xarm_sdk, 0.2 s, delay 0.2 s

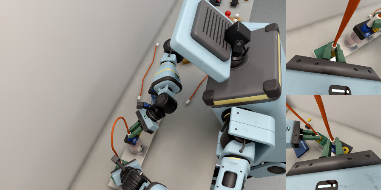R 479 248 186, 65 55 -53, 64 -77 -1, 14. L 490 370 128, 57 -50 -65, -68 -73 -3, 14. Base. Camera 150 726 1103, 29 -58 -76, -94 -31 -12
right.set_servo_cartesian([478.6, 247.7, 185.7, -178.7, -57.7, 38.6])
right.set_gripper_position(108)
left.set_servo_cartesian([489.8, 369.7, 127.5, -177.1, -49.0, -45.1])
left.set_gripper_position(112)
base.move(0.0, 0.0, 0.0)

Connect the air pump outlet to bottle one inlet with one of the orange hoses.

right.set_servo_cartesian([478.2, 247.5, 154.0, -178.4, -53.6, 38.3])
right.set_gripper_position(1)
left.set_servo_cartesian([489.1, 370.2, 100.0, -177.9, -45.6, -44.4])
left.set_gripper_position(4)
base.move(-0.1, -0.1, 0.0)
